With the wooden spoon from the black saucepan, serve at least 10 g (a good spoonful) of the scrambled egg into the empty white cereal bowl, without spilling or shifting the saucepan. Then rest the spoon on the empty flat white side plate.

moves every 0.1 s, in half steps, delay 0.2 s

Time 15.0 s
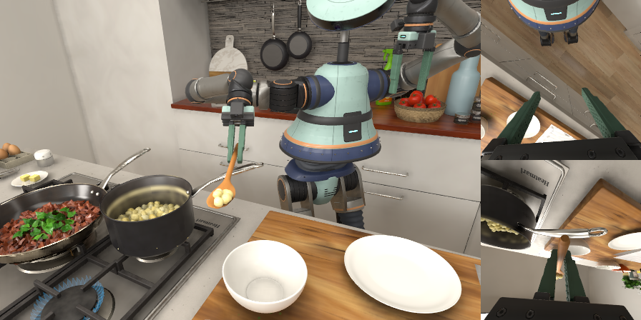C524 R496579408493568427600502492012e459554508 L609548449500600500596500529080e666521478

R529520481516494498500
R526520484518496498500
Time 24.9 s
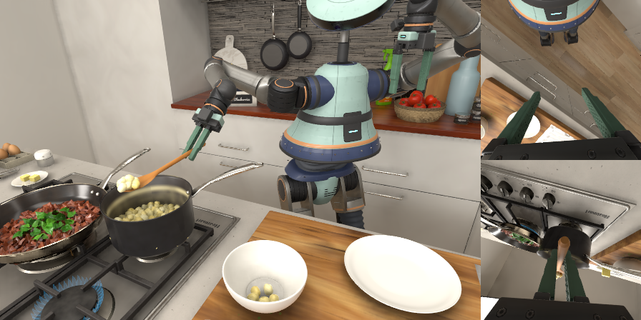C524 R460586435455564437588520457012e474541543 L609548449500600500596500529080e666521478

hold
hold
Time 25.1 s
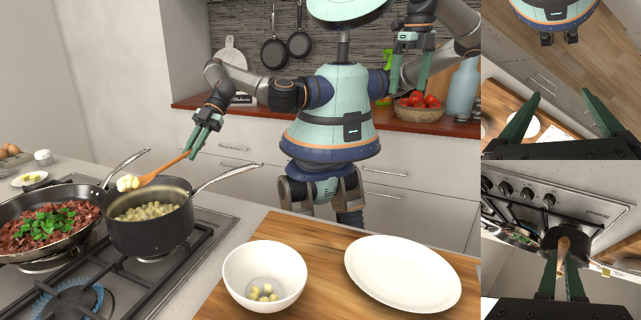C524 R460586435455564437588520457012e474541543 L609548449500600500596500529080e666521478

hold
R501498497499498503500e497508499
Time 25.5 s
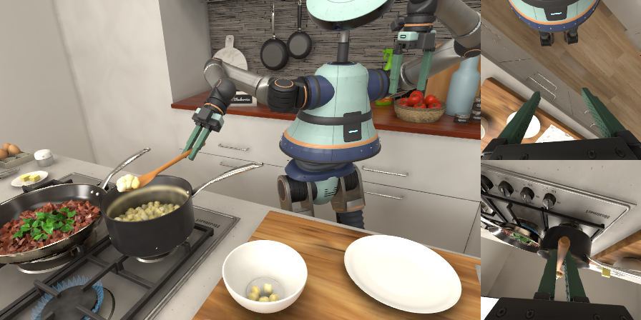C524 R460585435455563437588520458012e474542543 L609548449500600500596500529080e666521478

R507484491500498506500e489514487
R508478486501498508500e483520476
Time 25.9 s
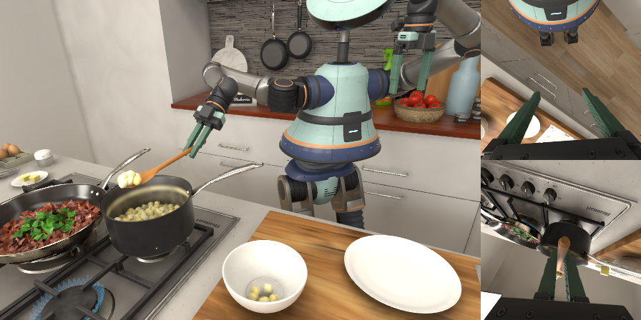C524 R461581432453561437588525459012e471545540 L609548449500600500596500529080e666521478

R515476477500494511500e486496469
R519482472499494509500e484494463
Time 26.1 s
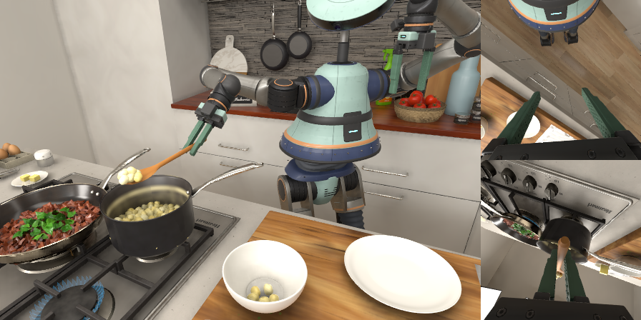C524 R462579431452560437587528460012e469547537 L609548449500600500596500529080e666521478

R524488466498492507500
R528492460499490504500
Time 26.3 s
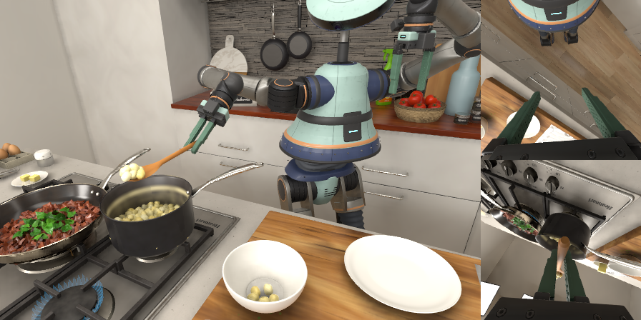C524 R464577428451559435587531462012e467546533 L609548449500600500596500529080e666521478

R536498457499490503500
R539502454496490501500
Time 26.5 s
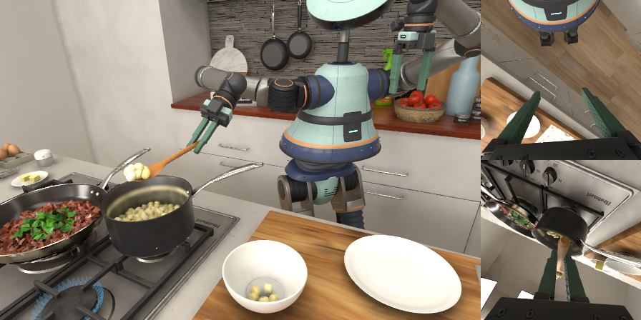C524 R467576424453558434588533466012e465545528 L609548449500600500596500529080e666521478

R539504454496488501500
R541502455498488501500
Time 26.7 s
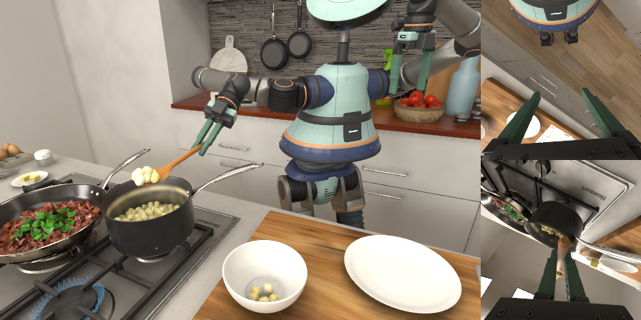C524 R472577419455557431589533468012e463545522 L609548449500600500596500529080e666521478

R545502460498488501500
R550502463498488501500
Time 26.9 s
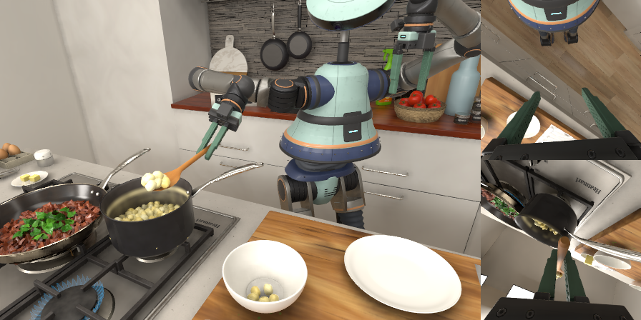C524 R476577414458556429590533472012e462545516 L609548449500600500596500529080e666521478

R552502466498488501500
R553504470500488500500
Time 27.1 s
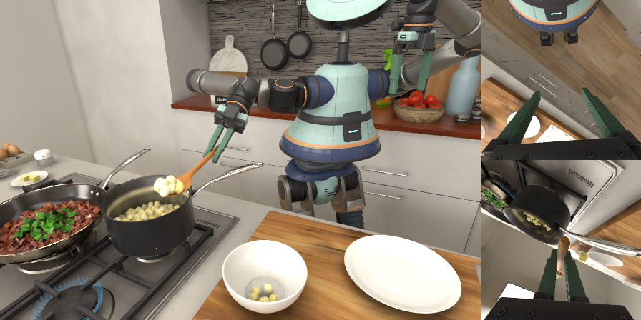C524 R481577409461556427591533476012e461546509 L609548449500600500596500529080e666521478

R552504473502488499500
R551504477503490497500
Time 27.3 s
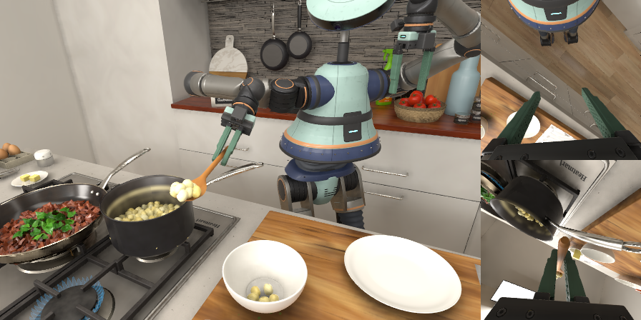C524 R487578406464556425592533481012e460548503 L609548449500600500596500529080e666521478

R548508480505490496500
R544512486509490495500
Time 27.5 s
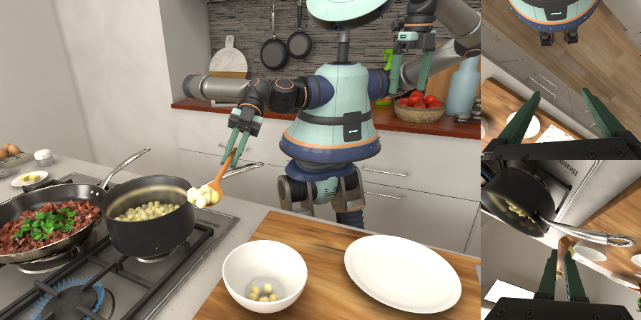C524 R493578403468557425593532485012e460549497 L609548449500600500596500529080e666521478

R539514490512492493500
R536516493514494491500
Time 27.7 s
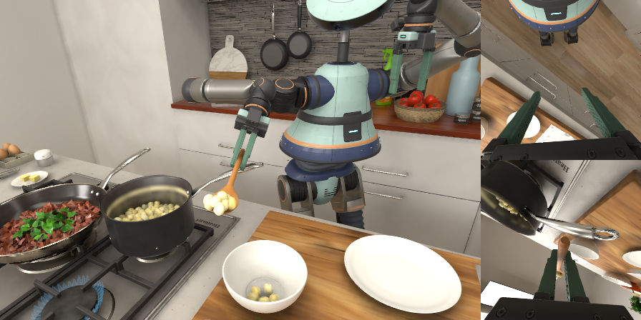C524 R498580402472560426594531489012e460551492 L609548449500600500596500529080e666521478

R532520495517496489500
R528520496519496489500
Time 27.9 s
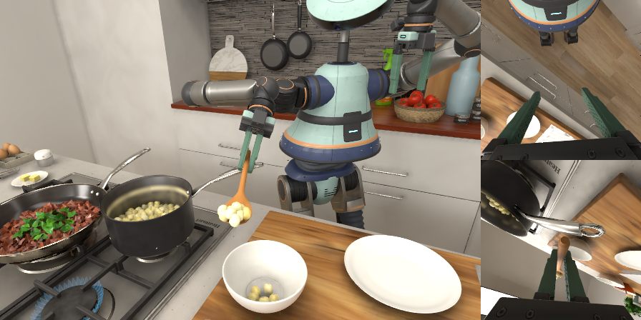C524 R502581401475565428596528493012e461553488 L609548449500600500596500529080e666521478

R526518495519496487500
R523514494518498485500
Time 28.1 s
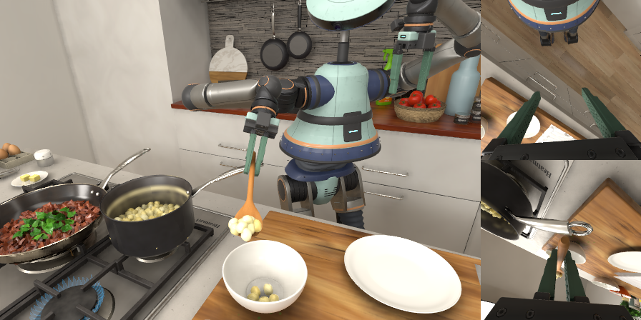C524 R505584400479572433597525496012e462555483 L609548449500600500596500529080e666521478

R521510492520502484500
R518504491520504480500
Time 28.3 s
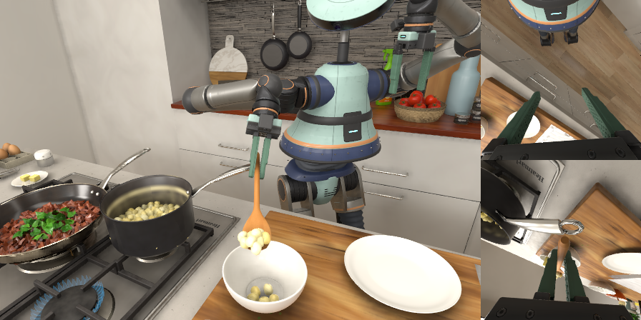C524 R507585400484577439598519499012e463556480 L609548449500600500596500529080e666521478

R516500490522504477500
R510492488521506475500
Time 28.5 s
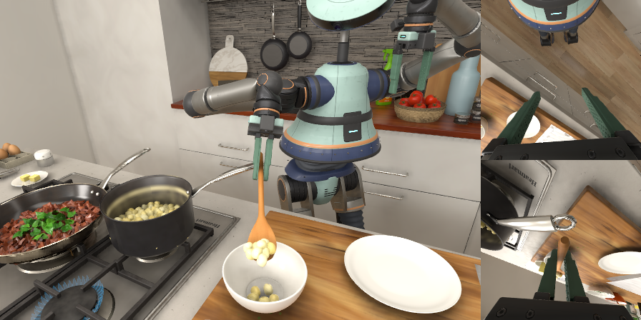C524 R509586399489583446599512499012e464558475 L609548449500600500596500529080e666521478

R508486486520510474500
R507482485520512474500
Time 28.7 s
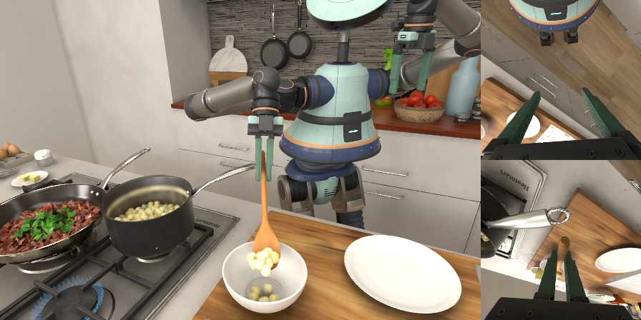C524 R511585397496588453600503497012e466560472 L609548449500600500596500529080e666521478

R507480485520512474500
R508474482520514474500e522502460
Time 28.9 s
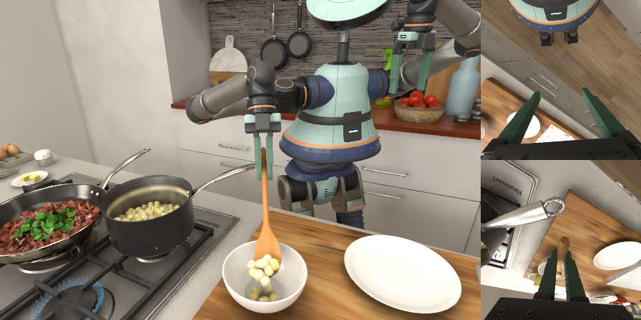C524 R511583396503592461599493492012e468561468 L609548449500600500596500529080e666521478

R508472482519516476500e525498459
R506472481519516476500e526498461
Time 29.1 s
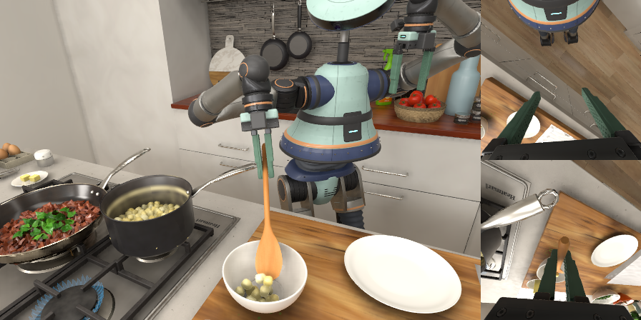C524 R512581394511594468598484486012e470561463 L609548449500600500596500529080e666521478

R503474480520514478500e527496463
R502478482516512479500
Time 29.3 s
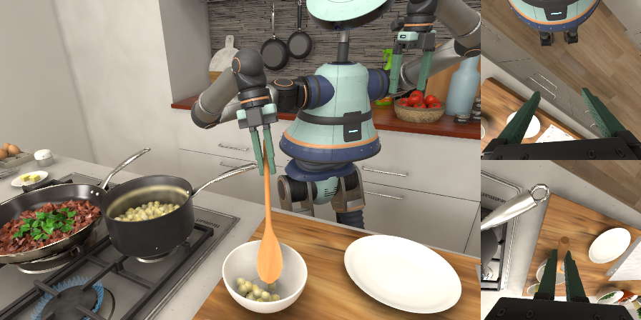C524 R513578392518595474595476479012e473561459 L609548449500600500596500529080e666521478

R501484485512510485500
R498488490509508490500e510488488 Le500502500
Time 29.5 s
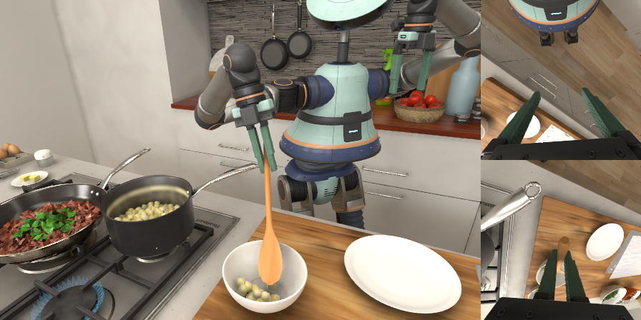C524 R513575390525595480591470473012e476560455 L609548448500600500596500529080e666521478

R499492492506506494500e506488494
Re501494497
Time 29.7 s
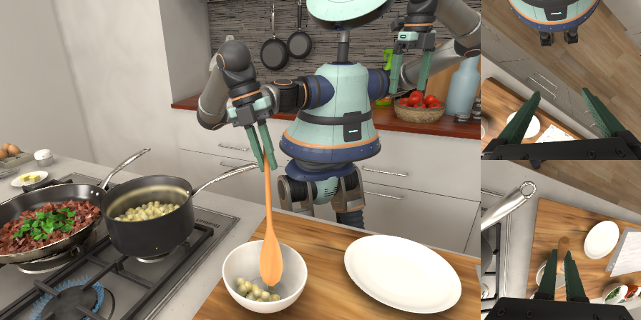C524 R513573388528594483589468468012e478559454 L609548449500600500596500529080e666521478

hold
hold
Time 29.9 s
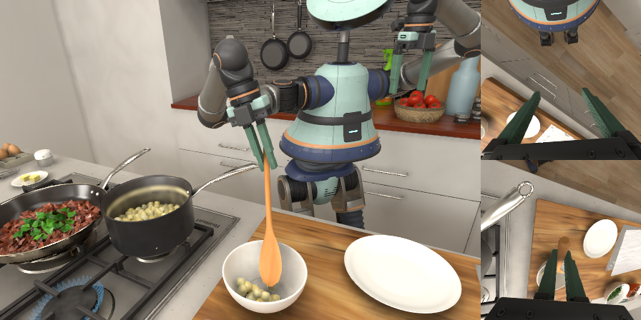C524 R513573388529594483588467467012e478558453 L609548449500600500596500529080e666521478

hold
R499498504496498501500
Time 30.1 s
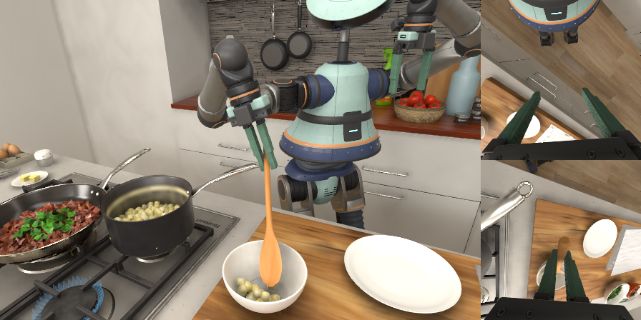C524 R513573388529594483588467467012e478558453 L609548449500600500596500529080e666521478

R497496510493496505500
R495492517491494510500
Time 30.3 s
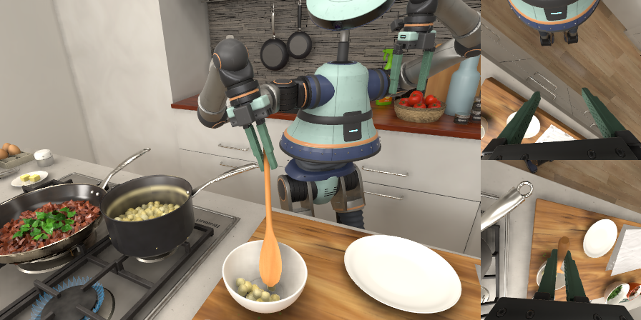C524 R513573388529594482589467468012e477558454 L609548448500600500596500529080e666521478

R494492524486490514500
R493492528480488516500
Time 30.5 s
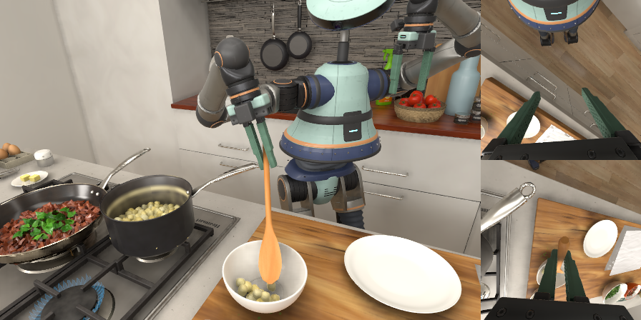C524 R513572390526595480591469471012e476558455 L609548449500600500596500529080e666521478

R495494527477486519500
R508500523478484521500
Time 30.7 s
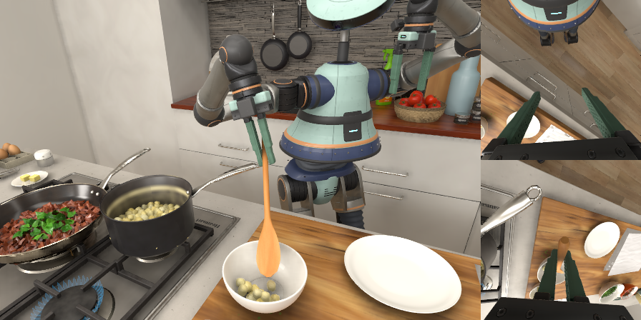C524 R512572393521594474594473477012e473558459 L609548449500600500596500529080e666521478

R526512518480484520500
R546522511482484519500
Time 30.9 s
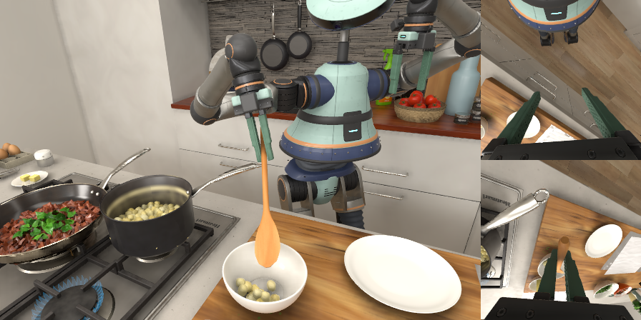C524 R512571396515593466597479485012e471558463 L609548449500600500596500529080e666521478

R563528503482482519500
R573532497481482518500
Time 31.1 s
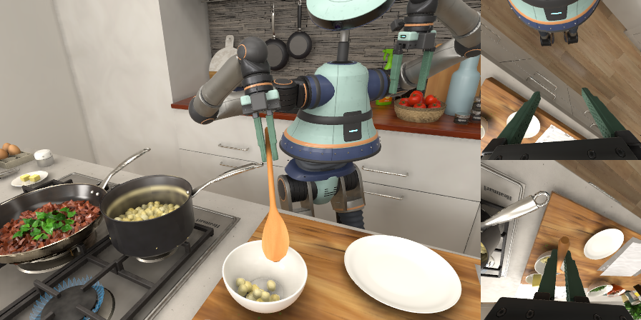C524 R517574397510591460599486492012e470559464 L609548449500600500596500529080e666521478

R577536495481482518500
R576536493483482517500
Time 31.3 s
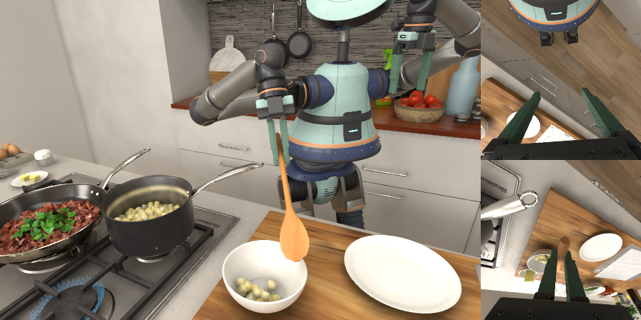C524 R527578397506588453600494502012e472560461 L609548449500600500596500529080e666521478

R576534492483482517500
R573534490481482518500
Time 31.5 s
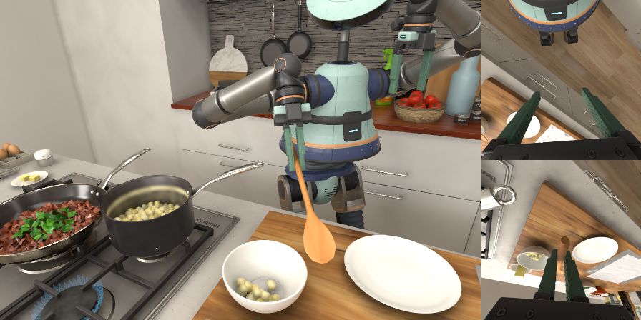C524 R534581396504586449600500507012e475562457 L609548449500600500596500529080e666521478

R570536487483482517500
R565542487483486512500
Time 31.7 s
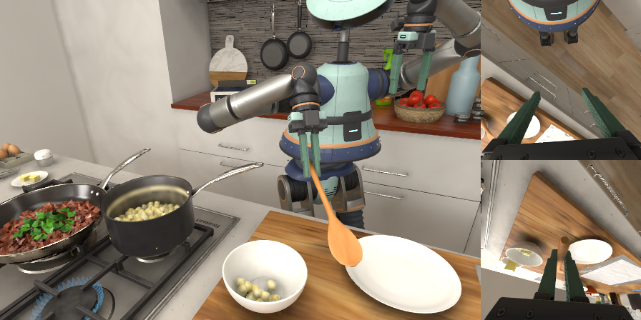C524 R542585395502582443599508514012e479564452 L609548449500600500596500529080e666521478

R558548490486488509500
R550554490487490505500
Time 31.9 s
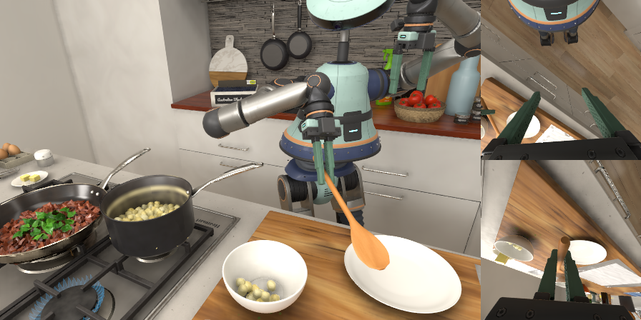C524 R549590394501579438597514519012e483566448 L609548449500600500596500529080e666521478

R545558490490494502500
R538556493491496499500
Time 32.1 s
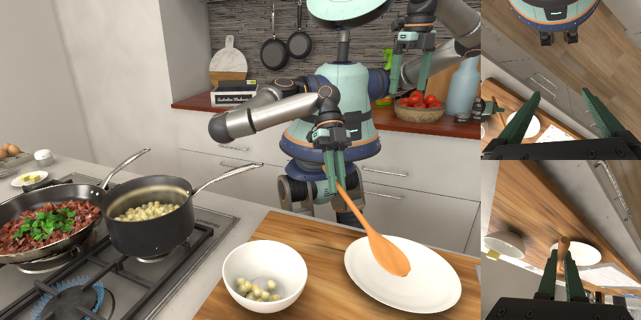C524 R555596393502576435596517522012e486570446 L609548449500600500596500529080e666521478

R531554493493498498500
R522548496495498498500
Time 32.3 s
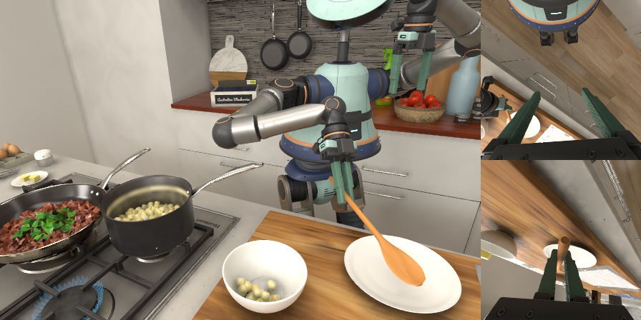C524 R559602392503574432596518523012e489573445 L609548449500600500596500529080e666521478

R514542497496498499500
R508532499
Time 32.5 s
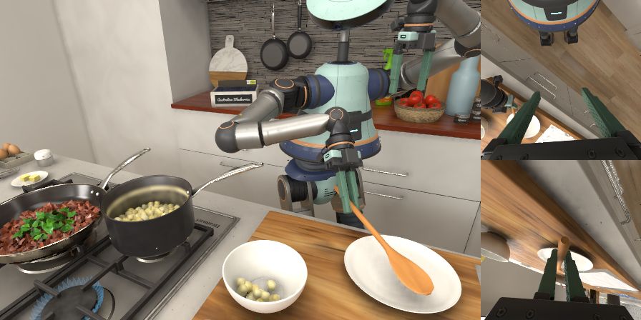C524 R562609391504572431596517523012e490576444 L609548449500600500596500529080e666521478

R502522499
R500514500
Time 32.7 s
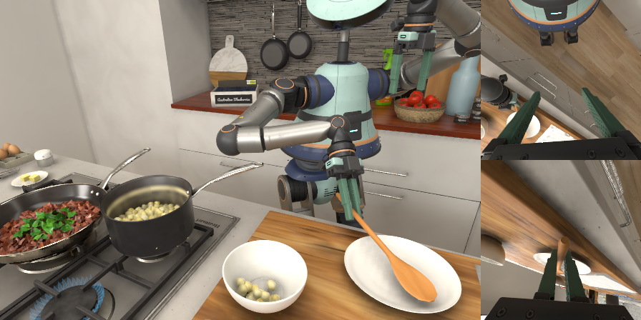C524 R563611391504571430596518523012e491577445 L609548449500600500596500529080e666521478

R498508501
R500504500497500499500
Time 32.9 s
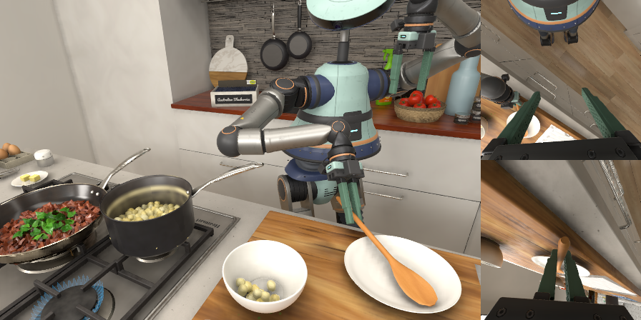C524 R563613391504571430596518523012e491578445 L609548449500600500596500529080e666521478

hold
R500500500500500500500
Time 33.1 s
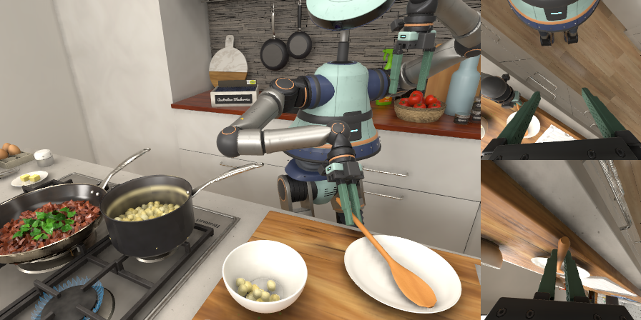C524 R563614391504571430596518523012e490578445 L609548449500600500596500529080e666521478

hold
R500500500500500500522
hold
